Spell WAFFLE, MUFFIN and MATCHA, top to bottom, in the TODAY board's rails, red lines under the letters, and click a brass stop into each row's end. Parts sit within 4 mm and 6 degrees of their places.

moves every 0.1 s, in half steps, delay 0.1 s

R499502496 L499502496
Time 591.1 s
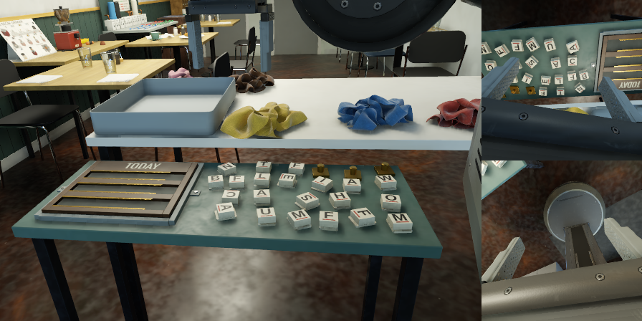C525 R593528347500600500591500458110e651445338 L491529401500600500410500543110e447445353

B505500504
B517500513
B533501525
L497504502 B546501536
B554502541
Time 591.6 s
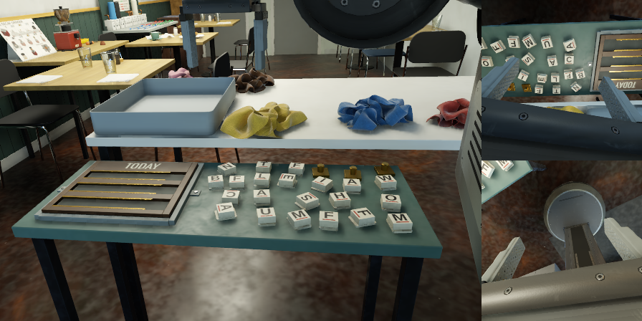C525 R591528355500600501593500462110e651445347 L487528404500600501408500538110e447445355

B555502542
B549502538
B538501528
L512498507 B522501515
R492500506 L493506507
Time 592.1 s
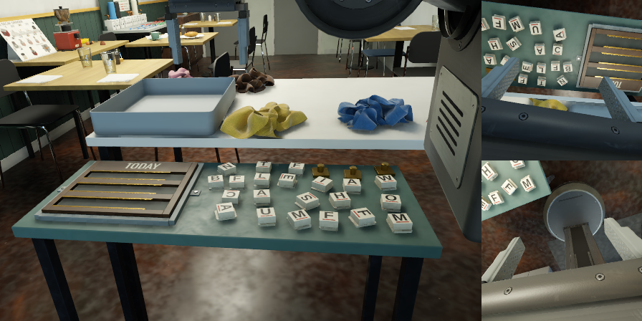C525 R593528380499600500597501474110e653447381 L483528415499600500404499526110e449443364

L478510500
hold
hold
hold
hold
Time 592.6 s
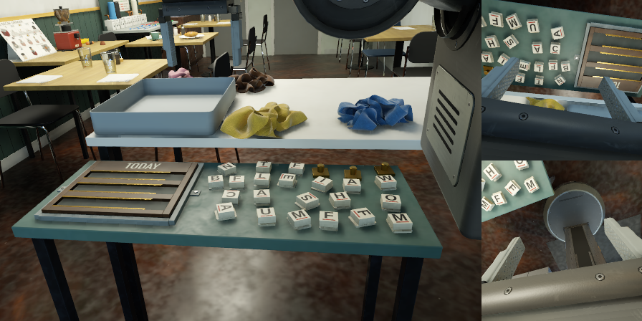C525 R589528381501600500597500475110e650446384 L480529416500600500403500526110e448444365

hold
hold
hold
hold
hold
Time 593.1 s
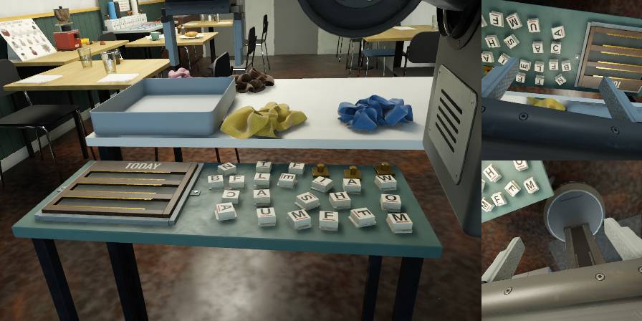C525 R589528381500600500597500475110e651447384 L480529416500600500403500526110e448444365

L503500501
L497504499501498497500
L492510498501498494500
L491516497500496493500
L491524497501494490500
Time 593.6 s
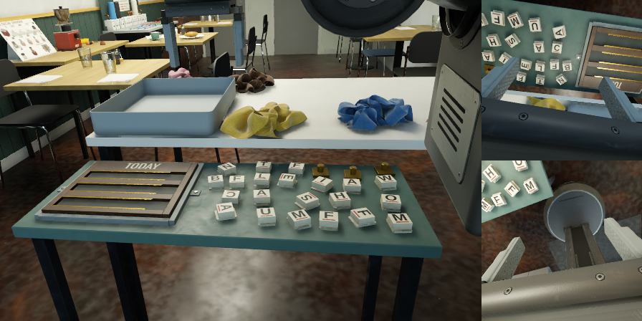C525 R590528381500600500597500475110e651447384 L479530416503600500403503524110e446447364

L491532497500492486500e467544483
L492542498501492480500e462556480
L493552497500492478500e459570482
L502562499499494474500
L514570500498496472500
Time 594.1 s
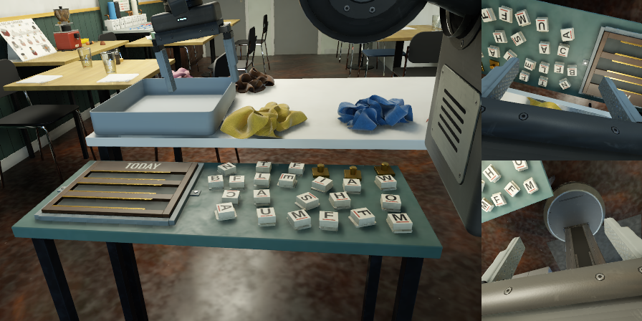C525 R590528381500600500597500475110e651447384 L478540415517599501403516519110e439457361

L529578504499498469500e464612500
L546586508499500469500e476622514
L565590512498506468500e483630526
L585592515496510469500e497626543
L608586517497516471500e513626556
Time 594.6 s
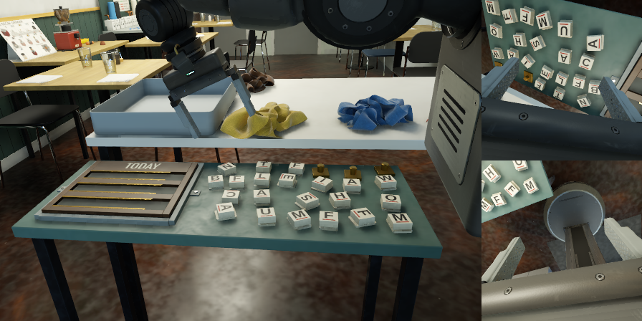C525 R590528381500600500597500475110e651447384 L488560417542591499411542519110e431485362

L625582518497522473500e531620575
L642572518499528474500e547606589
L652562519501534480500e565590601
L659552512503538483500e579576608
L661540510507542488500e594554615
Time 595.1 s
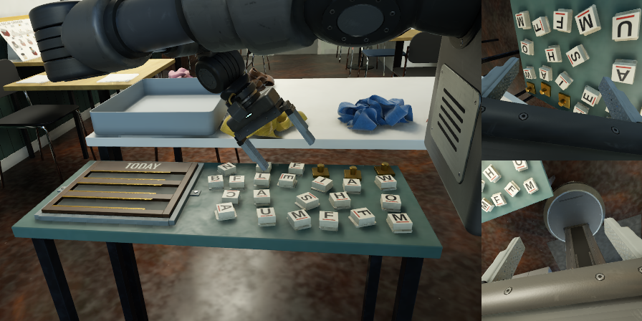C525 R590528381500600500597500475110e651446384 L521579421559580485428560536110e440513381

L658530505508546494500e607534616
L648522502513548501500e618512616
L634516499516548506500e623490608
L618510500521548510500e627470600
L597506505523546513500e623450586
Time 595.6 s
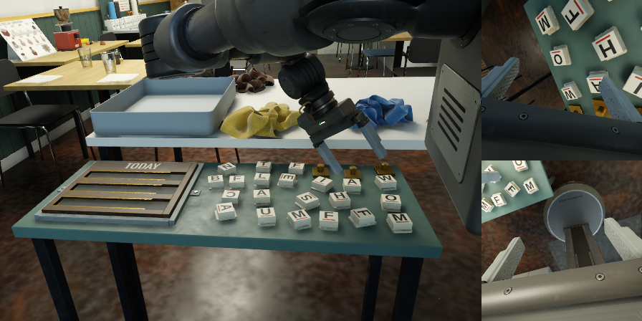C525 R590528382500600500597500475110e651447384 L560586422549582469452554569110e473519415

L579504510527544518500e621436573
L562502517529542522500e624430564
L547498524528538524500e615422546
L534494530528536524500e609420533
L522490536529532522500e598422524
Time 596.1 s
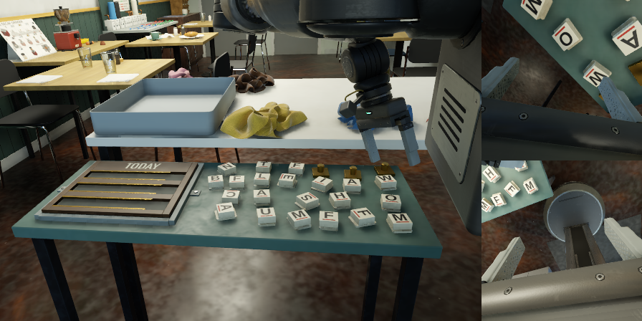C525 R590528382500600500597500475110e651446384 L574586426526593475472532591110e497505427

Re500500500 L514486539529528522500e585426513
L508482540526522521500e577430507
L503486537522518519500e568444501
L502480535520514516500e549452498
L499486527515512512500e537466497
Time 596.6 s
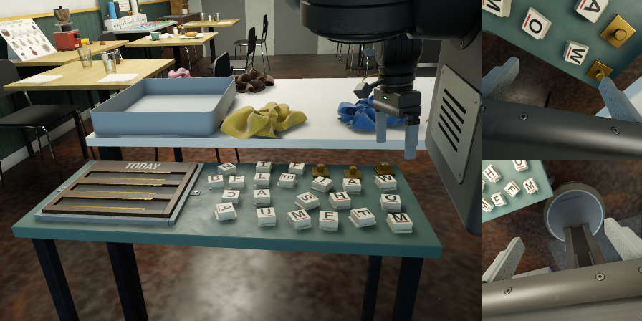C525 R590528382500600500597500475110e651447384 L577583436506600493488508599110e518488430

L497490521511508509500e527470497
L499494513506504506500
hold
hold
hold
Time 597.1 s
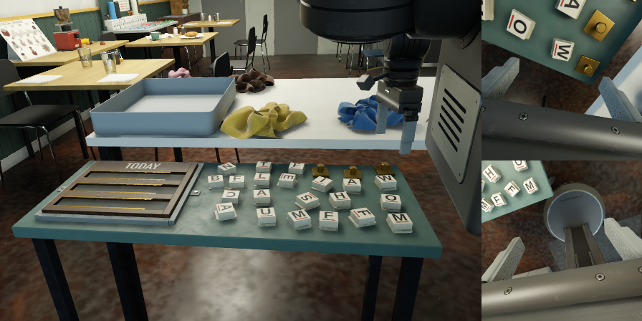C525 R590528381500600500597500475110e651447384 L577581439500600500493500600110e524482430

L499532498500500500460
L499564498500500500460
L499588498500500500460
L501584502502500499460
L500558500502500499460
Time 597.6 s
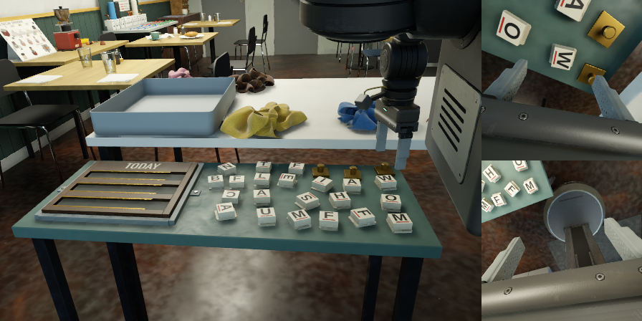C525 R590528382500600500597500475110e651447384 L576595439500600500493500600076e526493431

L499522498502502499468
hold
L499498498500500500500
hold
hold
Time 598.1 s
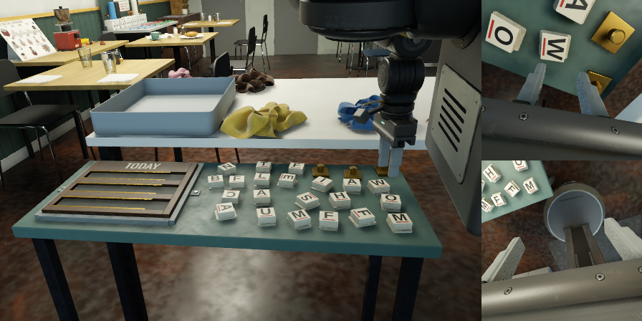C525 R590528381500600500597500475110e651447384 L576598439500600500493500600044e526495431

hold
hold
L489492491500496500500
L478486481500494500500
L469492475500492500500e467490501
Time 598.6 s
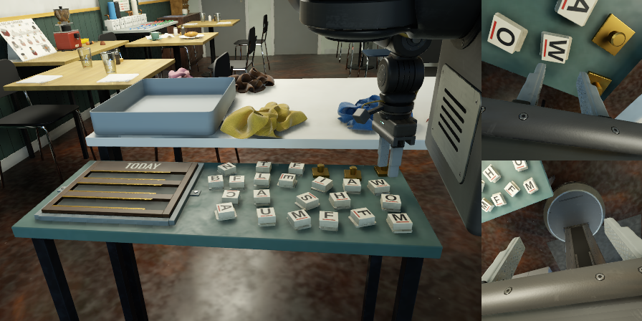C525 R590528382500600500597500475110e651447384 L575597438500600500492500600044e525495431

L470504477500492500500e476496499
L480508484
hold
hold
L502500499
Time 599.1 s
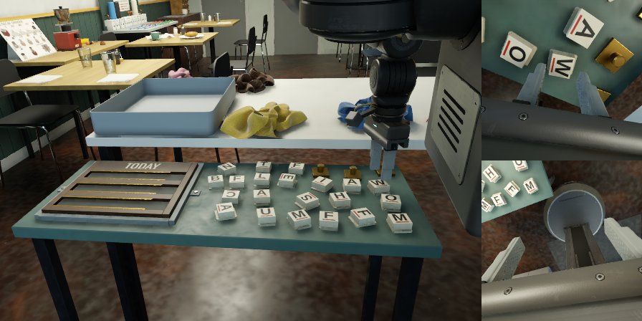C525 R590528382500600500597500475110e651447384 L570598435500600500488500599044e520494431

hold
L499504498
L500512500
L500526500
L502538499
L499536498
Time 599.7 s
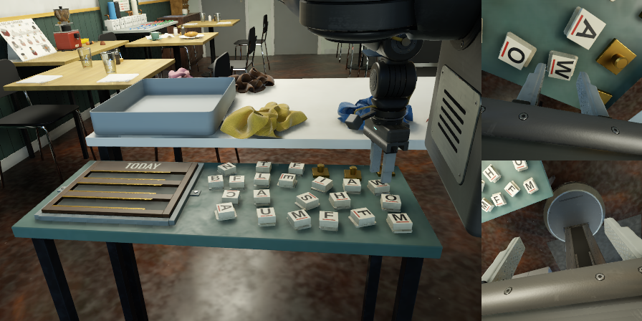C525 R590528381500600500597500475110e651447384 L570600435500600500488500599044e520496431

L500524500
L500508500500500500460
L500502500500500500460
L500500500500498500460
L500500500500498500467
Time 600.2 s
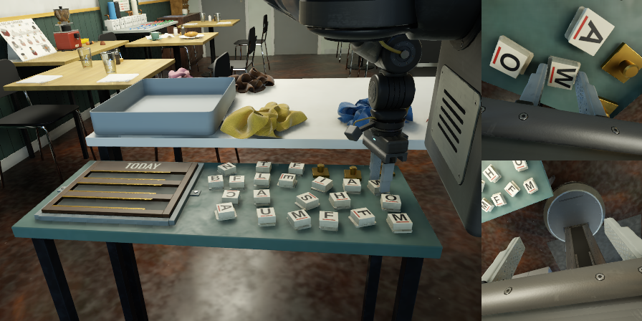C525 R590528381500600500597500475110e651447384 L570605434500600500488500599033e521500431

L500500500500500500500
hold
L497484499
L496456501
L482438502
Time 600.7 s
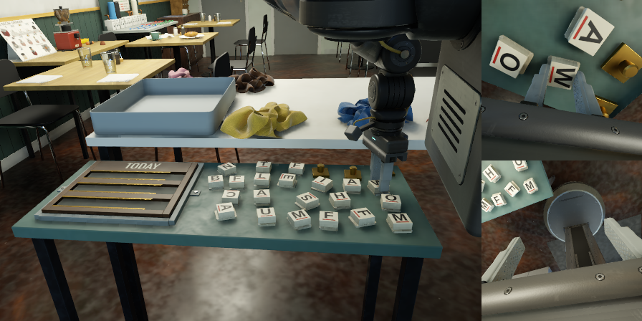C525 R590528382500600500597500475110e651447384 L570603434500600500488500599033e520497431

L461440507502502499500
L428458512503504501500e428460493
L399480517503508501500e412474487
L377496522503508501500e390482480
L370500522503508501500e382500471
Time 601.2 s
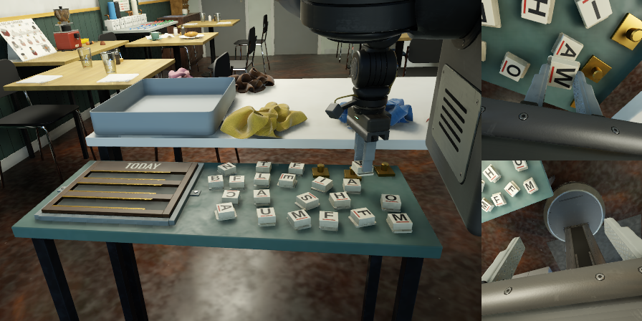C525 R590528381500600500597500475110e651447384 L558593437500600502490498600033e507490430

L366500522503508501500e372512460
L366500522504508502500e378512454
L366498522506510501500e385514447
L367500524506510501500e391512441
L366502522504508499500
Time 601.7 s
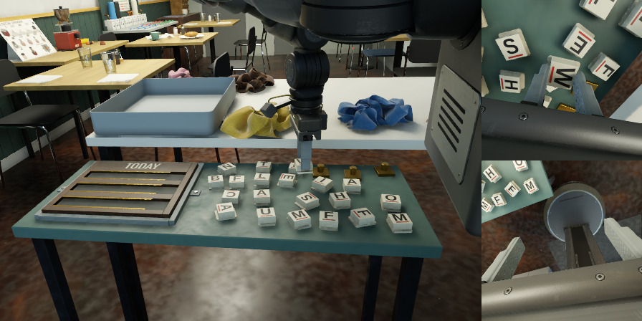C525 R590528382500600500597500475110e651446384 L525593442500600505498495600033e477491420

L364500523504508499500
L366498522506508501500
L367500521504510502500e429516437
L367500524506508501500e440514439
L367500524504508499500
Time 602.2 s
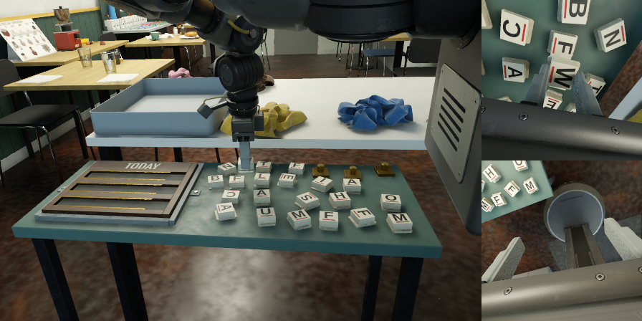C525 R590528381500600500597500475110e651447384 L492593448501600508506492600033e455494404

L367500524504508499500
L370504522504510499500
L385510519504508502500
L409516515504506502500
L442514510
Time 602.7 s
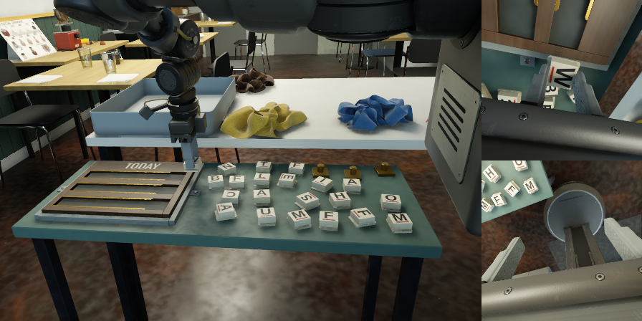C525 R590528381500600500597500475110e651447384 L460594453502599511513489599033e446496393

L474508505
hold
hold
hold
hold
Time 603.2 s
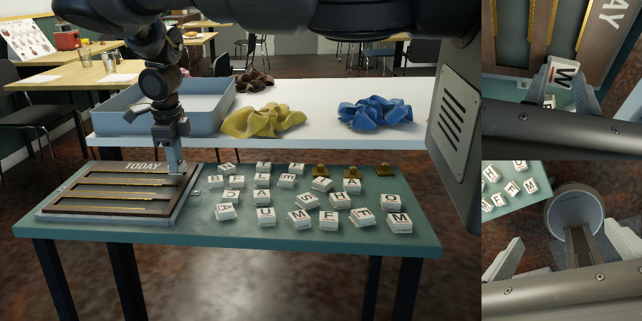C525 R590528382500600500597500475110e651447384 L453596455502599512514488598033e446497393

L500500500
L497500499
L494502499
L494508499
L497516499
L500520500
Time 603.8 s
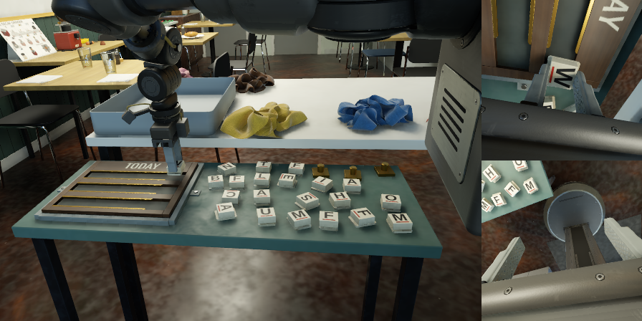C525 R590528381500600500597500475110e651447384 L452597455502599512514488598033e446498393

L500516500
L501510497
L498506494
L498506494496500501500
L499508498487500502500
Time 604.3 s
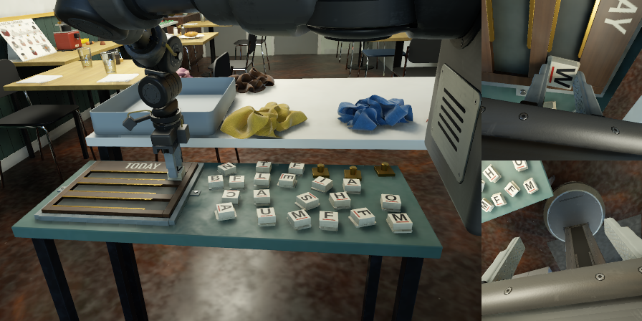C525 R590528382500600500597500475110e651447384 L452601454502599512514488598033e446499393

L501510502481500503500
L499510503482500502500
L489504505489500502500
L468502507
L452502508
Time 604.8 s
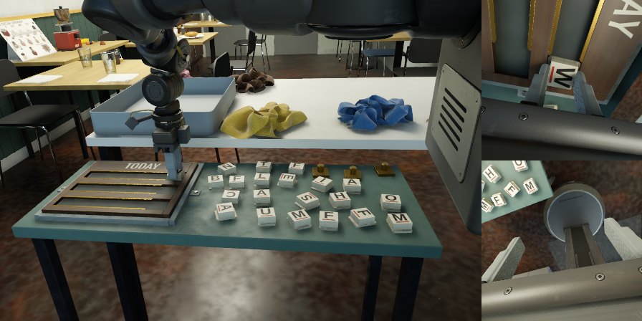C525 R590528382500600500597500475110e651446384 L451602455500600500514500599033e453500401

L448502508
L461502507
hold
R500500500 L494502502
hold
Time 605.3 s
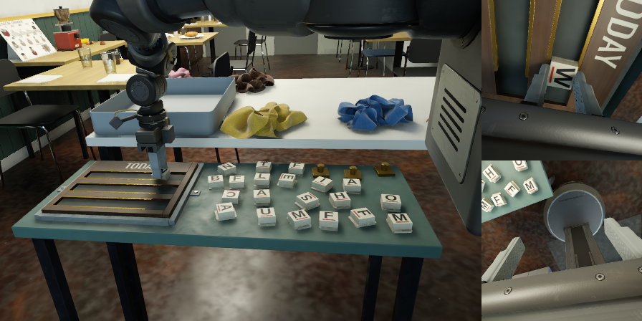C525 R590528381500600500597500475110e651447384 L442602456500600500514500599033e455502403

hold
L500502500500500500511
hold
hold
hold
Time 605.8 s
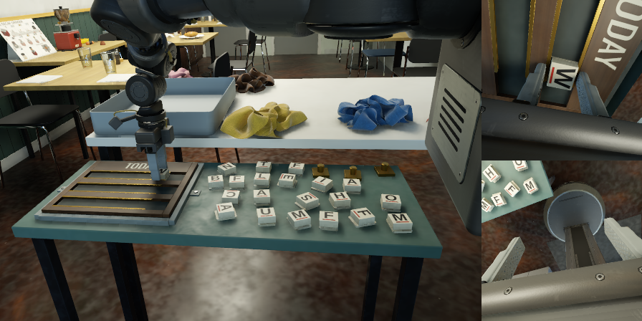C525 R590528381500600500597500475110e651447384 L441602456500600500514500599044e455502403

L502494499
L504474499
L509458496
L528462488
L551480476500498500500
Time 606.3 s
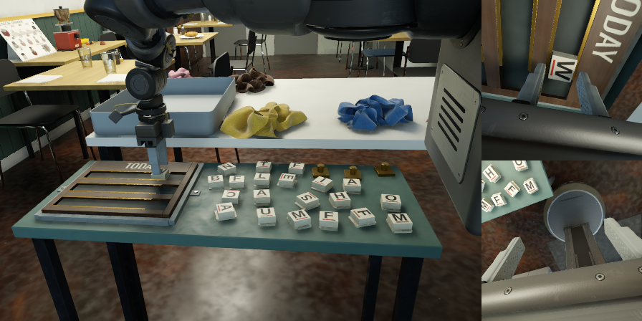C525 R590528382500600500597500475110e651447384 L443597455500600500514500599044e453500402

L584494463500496500500
L606498453500492500500
L623498447500492500500
L625500443499492498500
L631500441499492498500e506496508
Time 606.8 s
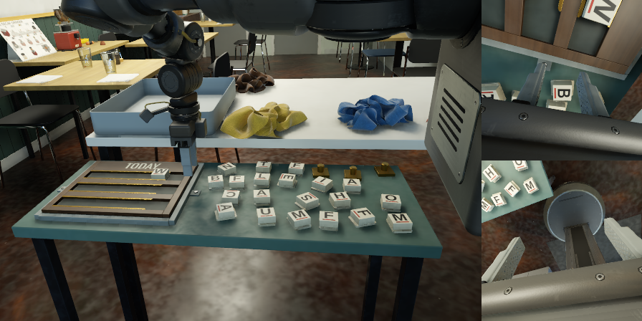C525 R590528381500600500597500475110e651447384 L466596446499600501509499600044e447497395

L630502442499492498500
L629504445499494498500
L620512446499494498500
L603518456499494498500
L576522466e537510538
